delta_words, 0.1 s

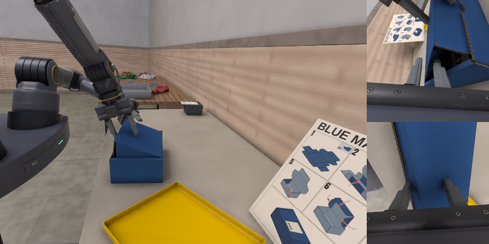R -182 273 646, 32 95 3, 94 -32 8, 58. L -167 274 773, 61 22 -76, -38 93 -3, 20. Base. Camera 397, 2 32 95, 100 -6 0

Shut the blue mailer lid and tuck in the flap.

R down 2 tipaway 0 close 1 L left 17 up 13 away 24 tipleft 2 close 1 B500500500
